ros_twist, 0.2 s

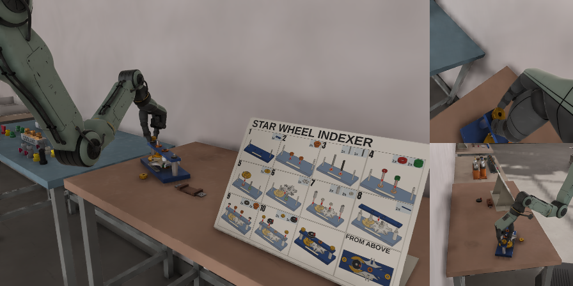R 532 433 109, 0 1 -100, 84 55 0, 11, tips 18 36 148, 21 77 150, 9 54 76, -13 52 67. Base. Camera 107 -821 442, 47 84 -27, 87 -49 -1

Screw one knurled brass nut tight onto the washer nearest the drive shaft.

twist: {linear: {x: 0.000, y: 0.000, z: 0.000}, angular: {x: 0.00, y: 0.00, z: 0.00}}
gripper: {position: 0.011}
thumb: {thumb_x: -0.007, thumb_y: -0.066, thumb_z: 0.015}
index: {index_x: -0.007, index_y: 0.063, index_z: 0.016}
middle: {middle_x: 0.000, middle_y: 0.000, middle_z: 0.000}
ring: {ring_x: 0.000, ring_y: 0.000, ring_z: 0.000}
cmd_vel: {linear: {x: 0.000, y: 0.000}, angular: {z: 0.00}}
